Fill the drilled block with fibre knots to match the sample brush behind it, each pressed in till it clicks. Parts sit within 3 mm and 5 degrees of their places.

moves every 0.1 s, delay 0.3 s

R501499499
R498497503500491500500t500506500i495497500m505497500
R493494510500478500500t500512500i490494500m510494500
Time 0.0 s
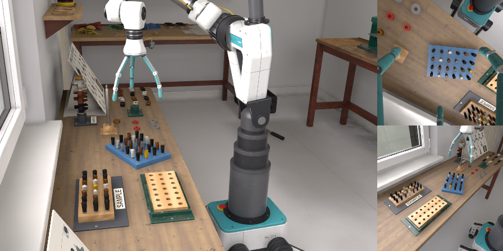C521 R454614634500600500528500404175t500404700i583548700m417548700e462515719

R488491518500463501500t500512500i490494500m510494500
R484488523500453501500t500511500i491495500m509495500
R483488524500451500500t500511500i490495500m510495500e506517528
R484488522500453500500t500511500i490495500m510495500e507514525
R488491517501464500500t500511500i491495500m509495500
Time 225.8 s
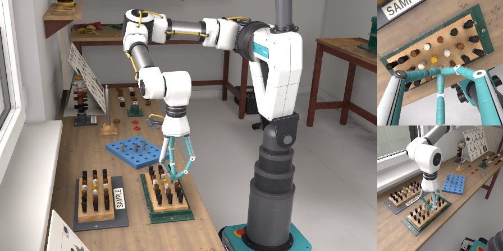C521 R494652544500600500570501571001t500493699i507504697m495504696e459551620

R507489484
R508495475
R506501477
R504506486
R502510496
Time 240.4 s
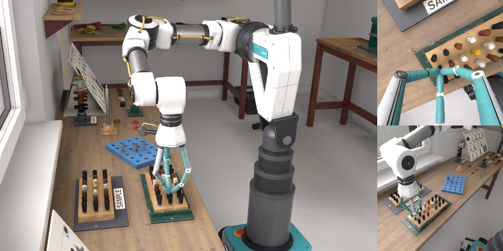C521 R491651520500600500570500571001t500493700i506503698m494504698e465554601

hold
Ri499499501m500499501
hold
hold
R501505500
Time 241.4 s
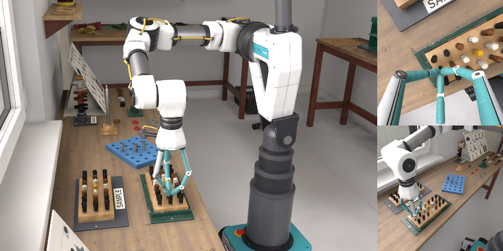C521 R491652520500600500570500571001t500494699i507504699m494504698e465554601

R478501494e500503500
R488506496
R498510499
R501513500
R501517500
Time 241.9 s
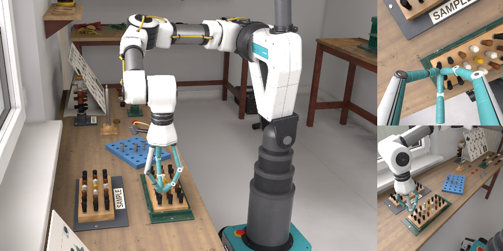C521 R484649518500600500570500571001t500493700i506504699m494504698e465553602

R501518499
R501519499
hold
hold
R501505500
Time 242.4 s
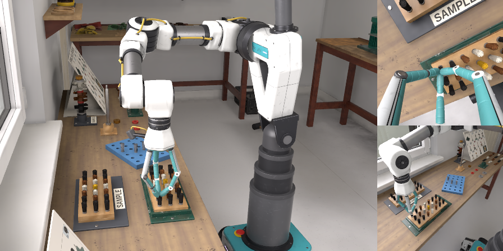C521 R484652518500600500570501571001t500494699i506503697m494504697e465555601

R501494500
R501489502i500500501
R500487505
R499489517
R496495526
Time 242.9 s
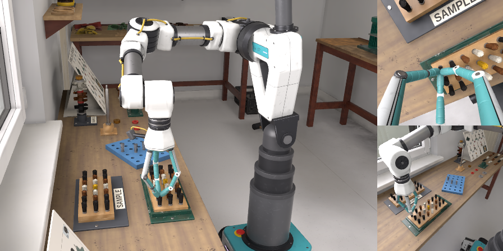C521 R484652518500600500570500571001t500493700i506504699m494504698e465555601

R496501523
R498506513
R501510504
R502514500
R501516499
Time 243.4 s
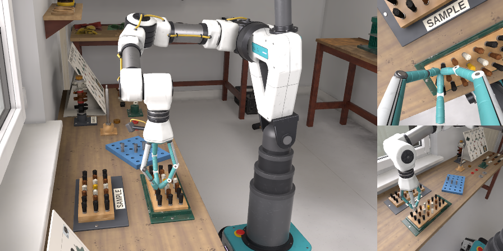C521 R482649525500600500570501571001t500493700i506504698m494504698e462552609

R501517499
R501517500t500499501
R501517500t500499501
Rm500499501
hold
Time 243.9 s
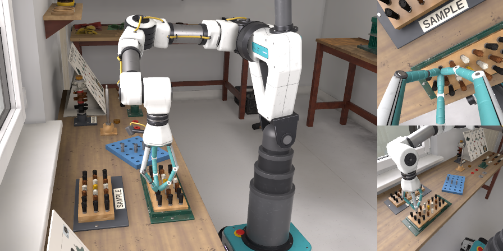C521 R482652526499600499571501571001t500495698i506504698m494505697e462554609

hold
R502505500
R502494500
R504489501
R507486501
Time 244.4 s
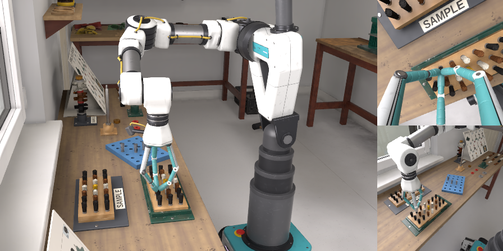C521 R482652526499600499571501571001t500495698i507505698m494506697e462555609

R518489503
R526495505
R524502504
R514505502e501500497
R505510500
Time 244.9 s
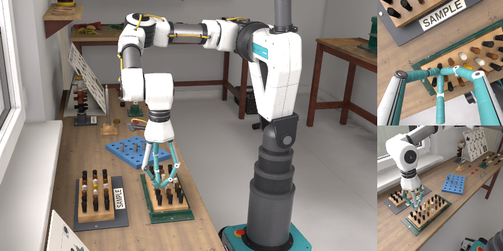C521 R485649526500600500570500571001t500493700i506504698m494505698e462552609

R501513500
R501517499
R501518500
R501517500
R500517500
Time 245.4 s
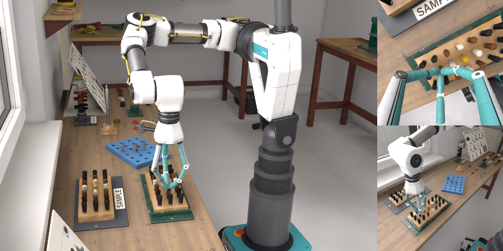C521 R489652527500600500570500571001t500494700i506504698m494504698e462553608

hold
hold
R501505500
R501493500
R501485500
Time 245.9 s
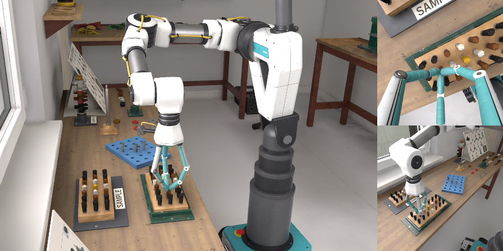C521 R489652527500600499571501571001t500494699i507504696m494505696e463553607

R501478500
R502481500
R502489500
hold
hold
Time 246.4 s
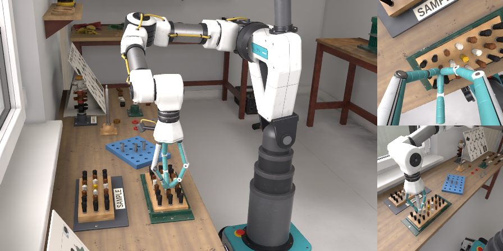C521 R489648527500600500570500571001t500493700i506504698m494505698e463550608

hold
R501492500t500495500i503502502m496501502
R501483500t500490500i508505502m491504502
R502469502t500485500i513507501m487507501
R504459505t500483500i515508500m485508500
